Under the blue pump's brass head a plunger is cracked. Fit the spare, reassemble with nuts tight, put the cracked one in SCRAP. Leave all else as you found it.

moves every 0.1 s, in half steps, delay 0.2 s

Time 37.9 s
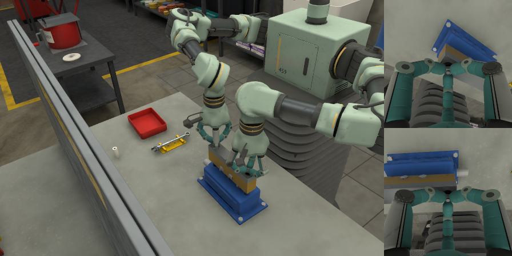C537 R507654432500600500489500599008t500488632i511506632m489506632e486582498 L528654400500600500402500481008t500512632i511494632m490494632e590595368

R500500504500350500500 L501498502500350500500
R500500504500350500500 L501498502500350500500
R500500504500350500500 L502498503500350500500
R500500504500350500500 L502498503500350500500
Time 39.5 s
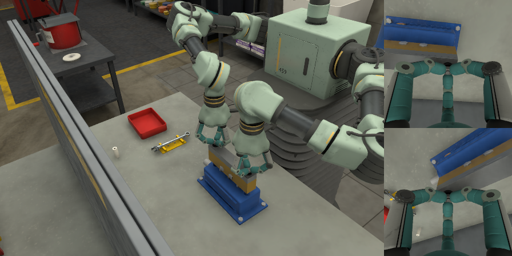C537 R507653432500600500457500410008t500489632i511506632m489506632e488577498 L528654400500600500594500465008t500512631i511494632m489494632e588613368

Rt500501499i499499499m501499499 Lt500499499i499501499m501501499
Rt500499500i501500500m499500500 Lt500501500i501500500m499500500
Rt500498500i502501500m498501500 Lt500502500i502499500m498499500
Rt500496500i503502500m497502500 Lt500504500i503498500m497498500
Rt500496500i504502500m496502500 Lt500504500m497498500
Ri503502500 L500498504
Rt500498500m498501500 Li501499500m498499500
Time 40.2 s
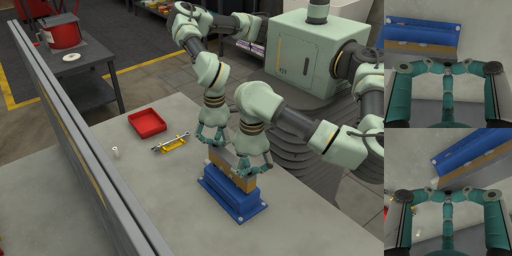C537 R507654432500600500457500410012t500487632i512507632m487507633e488577498 L528654400500600500594500465013t500514631i513493632m488493632e588613368

R501496502500508500500t500498500i501501501 L500498504500508500500t500501501i501499500
R501496502500544500500 L502498503500544500500t500501501
R501496502500588500500 L501498502500588500500i501500500
R501498502500624500500 L501496502500624500500
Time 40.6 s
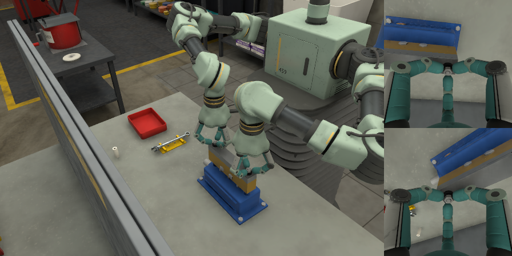C537 R507654432500600500456500410019t500483632i515509632m484509633e488577498 L528654400500600500593500464018t500517632i515491632m485491632e588613368

R502498503500640500500 L500496504500640500500
R500498504500646500500 L500496504500646500500
R500498504498648501500 L502496503500648500500
R500498504498650501500 L501498502500650500500
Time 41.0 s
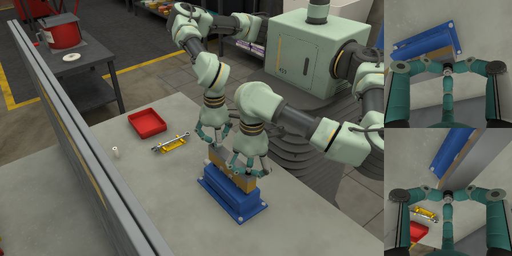C537 R507654432500600500416500445020t500482632i516509633m484509633e488578498 L528654400500600500562500421019t500518632i515491632m485491632e589609367

R501498502498650501500 L501496502498650501500
R501498502500650500500 L501498502498650501500
R501498502500650500500 L502496503500650500500
R502496503500650500500 L502496503500650500500
